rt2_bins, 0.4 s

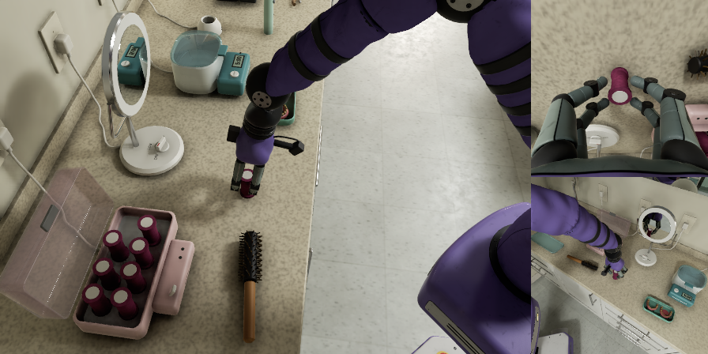R 541 263 53, 12 12 -99, -71 71 0, 31, tips 18 -24 146, 18 23 147, -18 24 146, -18 -24 146. Camera 53 592 806, 49 -38 -79, -60 -80 1

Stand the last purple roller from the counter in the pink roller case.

0 128 128 126 128 128 128 204 128 129 128 128 127 128 128 127 128 128 129 128
